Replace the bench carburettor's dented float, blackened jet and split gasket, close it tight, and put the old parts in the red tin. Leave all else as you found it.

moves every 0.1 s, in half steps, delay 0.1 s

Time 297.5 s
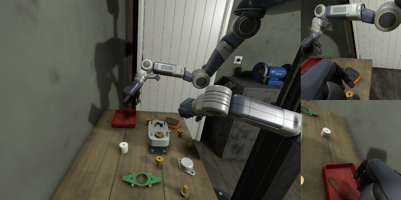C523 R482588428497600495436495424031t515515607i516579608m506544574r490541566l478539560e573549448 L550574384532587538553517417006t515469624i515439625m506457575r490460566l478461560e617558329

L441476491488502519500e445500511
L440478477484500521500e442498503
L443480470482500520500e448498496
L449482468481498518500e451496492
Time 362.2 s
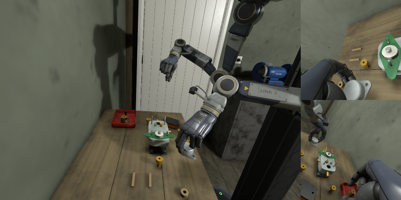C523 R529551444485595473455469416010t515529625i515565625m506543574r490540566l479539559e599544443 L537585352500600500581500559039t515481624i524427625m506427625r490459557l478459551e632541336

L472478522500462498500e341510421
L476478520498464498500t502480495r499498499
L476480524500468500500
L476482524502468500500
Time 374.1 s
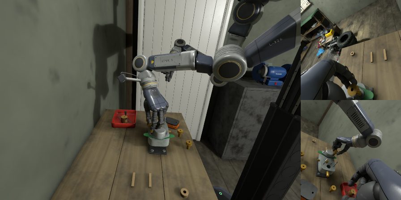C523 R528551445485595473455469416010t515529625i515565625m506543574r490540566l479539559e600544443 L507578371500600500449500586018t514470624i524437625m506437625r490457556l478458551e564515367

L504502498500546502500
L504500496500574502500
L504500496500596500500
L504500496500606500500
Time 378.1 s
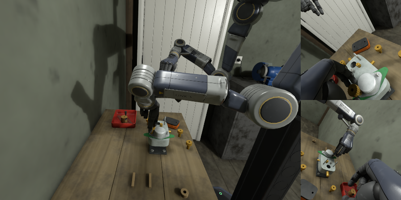C523 R528551444485595473455469416010t515529625i515565625m506543574r490540566l479539559e599544443 L507579371500600500489500401029t514475625i523431626m506431625r490460566l479461559e571533329

L504498500500394500500
L502498500500396502500
L502498500500396502500
L502498502500398500500
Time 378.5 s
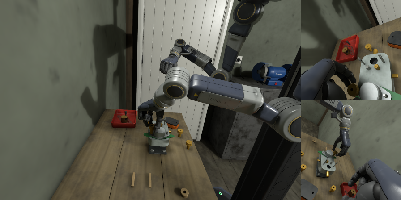C523 R528551444485595473455469416010t515529625i515565625m506543574r490540566l479539559e599544443 L508579370500600500563500422029t514475625i523431626m506431625r490460566l479461559e593542330

L502498502500402500500e542506521
L502498502500404500500e527502530
L502500502500402500500e507498536
L500500502498398500500e488494545
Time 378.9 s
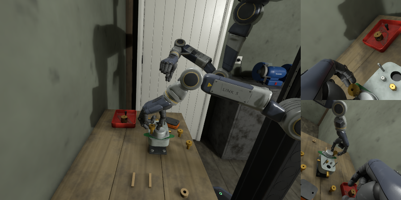C523 R528551444485595473455469416010t515529625i515565625m506543574r490540566l479539559e599544443 L508579370500600501599500486029t514475625i523431626m506431625r490460566l479461559e603544334

L502500504498396498500
L502500504500394498500
L502500502500394500500
L502500502498394498500
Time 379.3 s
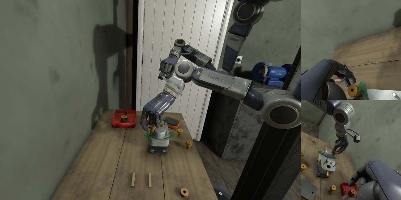C523 R528551444485595473455469416010t515529625i515565625m506543574r490540566l479539559e599544443 L507579371500600501580500560029t514475625i523431626m506431625r490460566l479461559e598542344

L502498502498392498500
L502496500500392498500
L502498500500394498500
L502498500500396500500t501497500i500502500m500501500
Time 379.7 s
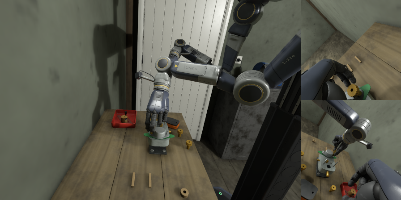C523 R528551445485595473455469416010t515529625i515565625m506543574r490540566l479539559e599544443 L507579371500600500512500599029t514475625i523431626m506431625r490460566l479461559e583532360

L504496500500410500500t501493500i500505500m500505500
L504496498500430500500i500505500
L504498496500456500500t500495500i500506500m500505500
L502498498500482500500t500498499i500502500m500501500
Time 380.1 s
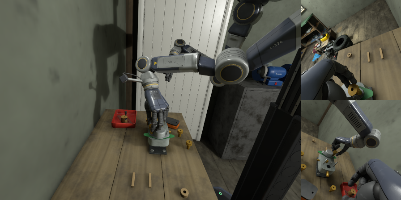C523 R528551445485595473455469416010t515529625i515565625m506543574r490540566l479539559e600544443 L507579371500600500453500588021t515470625i524435626m506435625r490460566l479461559e567518368

L504500498500512500500t501491497i499504499m500503499r500500499l500500499
L504500498500538500500t502484495i499506498m500505498r500500497l500500497
L504500498500568500500t502481494i499509497m500507497l501500497
L504500498502592500500m500507497r500500497e578570478
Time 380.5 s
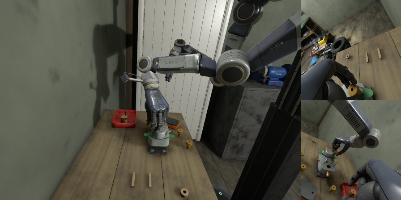C523 R528551445485595473455469416010t515529625i515565625m506543574r490540566l479539559e600544443 L507579371500600500467500594018t516469624i524436626m506436625r490460564l479461558e568519368

L504498498502602500500r500500497l501499498
L504498496500606502500i498509497m500507497l500500498
L502498498500608502500r500500497l500500498
L502498498500606500500r500500497l500500498
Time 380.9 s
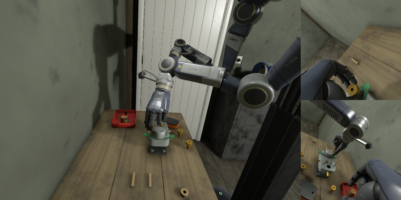C523 R529551445485595473455469416010t515529625i515565625m506543574r490540566l479539559e600544443 L507579371500600501543500590018t516469624i524436625m506436625r490460561l479461555e586534359

L502498498500606500500
L502498498500606500500r500499498l500499498
L502498498500604502500
L502498498500602502500
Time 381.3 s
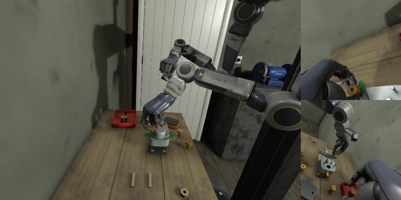C523 R528551444485595473455469416010t515529625i515565625m506543574r490540566l479539559e599544443 L508579371501600500595499532018t516469624i524436625m506436625r491460558l479460553e599542343

L502498498500600502500t501482494r499499499l500499499e515506463
L502498498500600502500e493502468
L502498500500600500500e474498474
L500498500500600500500r500499499l500499499
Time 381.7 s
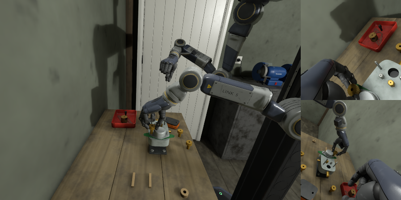C523 R528551444485595473455469416010t515529625i515565625m506543574r490540566l479539559e599544443 L508579371500600500591500459018t516468624i524436625m506436625r490459557l478459551e603544334

L500500500502602500500
L502498500502604500500
L502498500500606500500e407472488
L500498502500608500500
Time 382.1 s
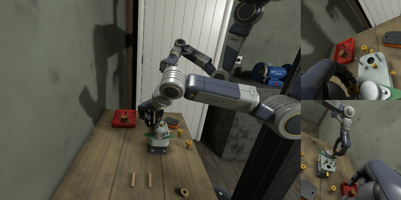C523 R528551444485595473455469416010t515529625i515565625m506543574r490540566l479539559e599544443 L507579370500600500537500407018t515469624i524436625m506436625r490458556l478458551e591542332

L502498500502608500500
L502498502502608500500
L502498502500592498500t500489497i499505499m500504499
L502498502500552500500t500498500i500501500m500501500
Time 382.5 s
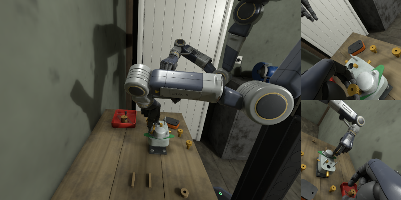C523 R528551444485595473455469416010t515529625i515565625m506543574r490540566l479539559e600544443 L507579370500600500459500409018t516469624i524436625m506436625r490458556l478458551e569532330

L504498502500518500500t500501500i500499500m500499500
Lt500502500i500498500m500497500
Lt499503500i500496500m500496500
Lm500496500
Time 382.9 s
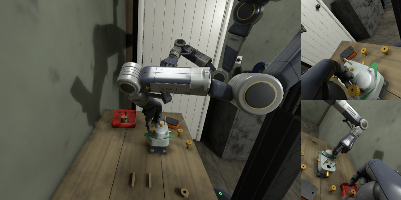C523 R529551444485595473455469416010t515529625i515565625m506543574r490540566l479539559e600544443 L507579371500600500446500416023t516472625i524434626m506434625r490458556l478458551e563527331

Lt500502500m500499500
hold
L502498498500496500500t500502500r500502503l500501501
L502498498500464500500m500499500r500502506l501502505
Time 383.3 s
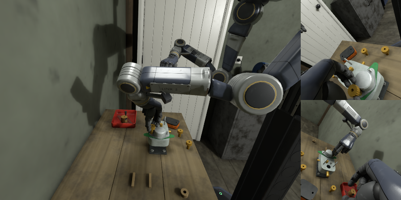C523 R528551444485595473455469416010t515529625i515565625m506543574r490540566l479539559e600544443 L507579371500600500447500416027t516474625i524431626m506432625r490458556l478458551e562527331

L504500498500422500500r500500505l500502504
L506500498500398502500r500500503l501502506
L504498498500394502500r500500502
L504498500500394500500r500500502l501500504
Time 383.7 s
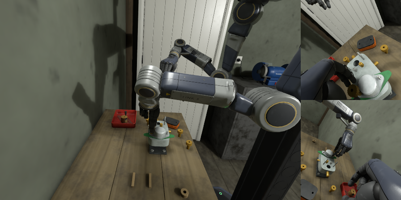C523 R528551444485595473455469416010t515529625i515565625m506543574r490540566l479539559e600544443 L507579371500600500503500400029t515475625i524431626m506431625r490459562l478461556e576536330

L502498502500394500500r500500502l500500502
L502498500500396500500r500500502
L502498500500398500500r500500502
L502500502500400500500r500500502e552508518
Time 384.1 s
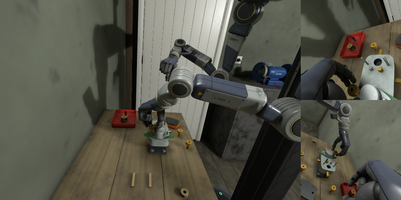C523 R528551444485595473455469416010t515529625i515565625m506543574r490540566l479539559e599544443 L508579370501600500573499432029t515475625i524431626m506431625r490459564l478461559e596543331

L502500502500402502500e534504527
L502500502500402500500e515500533
L500498502500400500500e496496545
L500498504498398500500
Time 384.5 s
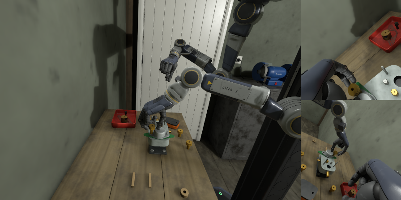C523 R528551444485595473455469416010t515529625i515565625m506543574r490540566l479539559e599544443 L508579370500600501600500499029t515475625i524431626m506431625r490459566l478461559e604544336

L502502504498396498500
L502500502500394498500
L502498500500392498500
L502498500498392498500
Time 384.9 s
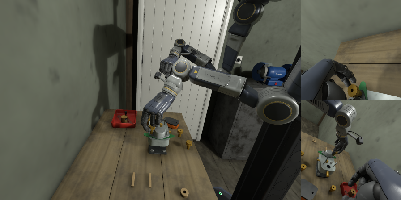C523 R528551445485595473455469416010t515529625i515565625m506543574r490540566l479539559e599544443 L507579371500600501571499570029t515475625i524431626m506431625r490459566l478461559e597541348

L502498502498394498500
L504498502500394498500
L502498500500394500500
L502498498500404500500t500493500i500506500m500504501
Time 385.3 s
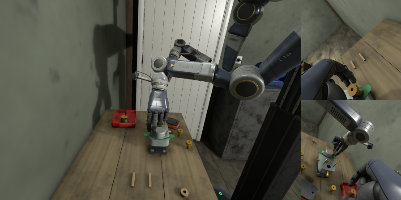C523 R528551445485595473455469416010t515529625i515565625m506543574r490540566l479539559e599544443 L507579371500600500498500600029t515475625i524431626m506431625r490459566l478461559e581529364

L502496498500424500500
L504498498500448500500i500506499m500505500
L504498498500474500500t500498499i500503499
L504498498500502500500t501493498i499505499m500504498r500500499
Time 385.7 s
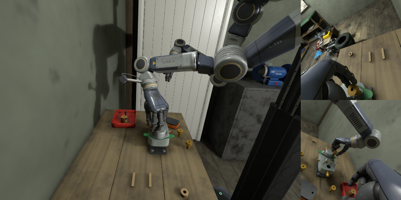C523 R528551444485595473455469416010t515529625i515565625m506543574r490540566l479539559e600544443 L507579371500600500450500587020t515470625i524436626m506435626r490459566l478461559e566516369

L504498500500530500500t501486495i499507498m500506497r500500497l501499498
L504498500502558500500t502483495i498508498m500506497e554544502
L504500498502586500500t501485495r500500497l501499497
L504498498500602500500t501484495i498510497m500507497r500500497
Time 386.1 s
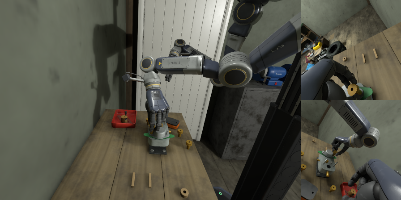C523 R528551445485595473455469416010t515529625i515565625m506543574r490540566l479539559e600544443 L507579371500600501478499598018t516469624i524436626m506436625r490459563l479460557e572520369

L504498498500606502500t501483495l500500498
L504498498500606502500r500500497l500500498
L502498498500606500500l500500498
L502498498500606500500
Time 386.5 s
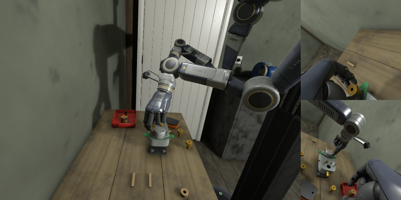C523 R528551445485595473455469416010t515529625i515565625m506543574r490540566l479539559e599544443 L508579371500600500555500584018t516468624i524436626m506436625r490459560l479460555e590536358

L502498498500606500500t500486495i499509497m500506498r500499497l500499498
L502498498500606500500t500488497i499508498m500505499l500499498
L502498498500604502500t500488496l500499498
L502498498500600502500t501485495m500507497r499499499
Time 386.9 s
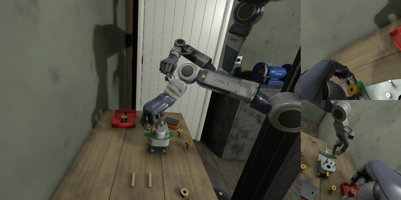C523 R528551444485595473455469416010t515529625i515565625m506543574r490540566l479539559e599544443 L508579371501600500598499519018t515469624i524436626m506435625r490459557l478459552e601543342

L502498498500598502500t502483494i498509497r499499499l500499499e499502466
L502498498500598500500e477500468
L502498498502600500500r500499499
L500500498502602500500e441490493
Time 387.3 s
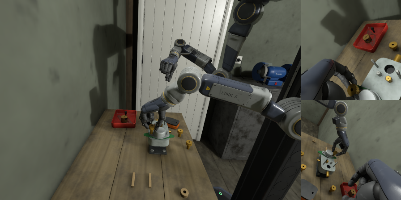C523 R528551444485595473455469416010t515529625i515565625m506543574r490540566l479539559e599544443 L508579371501600499585499448018t515469624i524436625m506436625r490458556l478458551e602544334

L500498500500604500500
L502498500500606500500
L502498500502608500500
L502498500502608498500
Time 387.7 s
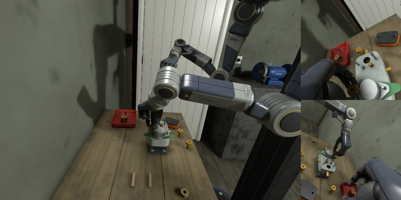C523 R528551444485595473455469416010t515529625i515565625m506543574r490540566l479539559e599544443 L507579370500600500524500403018t515469624i524437625m506436625r490457556l478458551e587541333

L502498502500608498500
L502498502500600500500t501487496i499507498m500505498
L502496500500564500500t500496499i500502500m500502500
L504496500500526500500t500501500i500499500m500499500
